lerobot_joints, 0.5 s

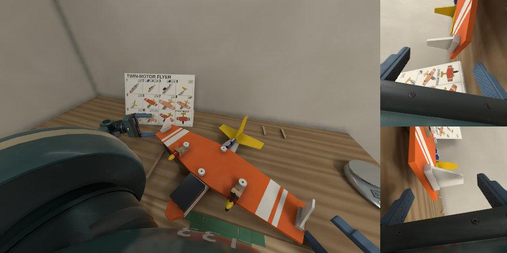R joints 68 72 -117 120 -128 -36 -87, 373 -129 98, 45 89 2, 0 -2 100, 106. L joints -17 50 35 64 141 -88 -6, 364 535 97, 69 -72 1, 0 -1 -100, 106. Torso joints 371. Base. Head 40 38. Camera 95 56 492, 60 51 -62, 65 -76 0
{"right_j1.pos": 68.3, "right_j2.pos": 71.8, "right_j3.pos": -116.8, "right_j4.pos": 120.5, "right_j5.pos": -128.0, "right_j6.pos": -35.9, "right_j7.pos": -87.3, "right_grip.pos": 97, "left_j1.pos": -17.3, "left_j2.pos": 50.2, "left_j3.pos": 35.0, "left_j4.pos": 64.2, "left_j5.pos": 141.4, "left_j6.pos": -88.2, "left_j7.pos": -5.7, "left_grip.pos": 96, "t1.pos": 371.1, "forward.pos": 0.0, "left.pos": 0.0, "turn_left.pos": 0.0, "pan.pos": 40.3, "tilt.pos": 38.0}

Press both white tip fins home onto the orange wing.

{"right_j1.pos": 66.6, "right_j2.pos": 66.8, "right_j3.pos": -114.0, "right_j4.pos": 118.2, "right_j5.pos": -123.3, "right_j6.pos": -34.0, "right_j7.pos": -91.1, "right_grip.pos": 97, "left_j1.pos": -14.4, "left_j2.pos": 47.5, "left_j3.pos": 30.6, "left_j4.pos": 71.3, "left_j5.pos": 139.0, "left_j6.pos": -80.5, "left_j7.pos": -3.7, "left_grip.pos": 96, "t1.pos": 376.1, "forward.pos": 0.0, "left.pos": -0.1, "turn_left.pos": 0.0, "pan.pos": 40.2, "tilt.pos": 38.0}
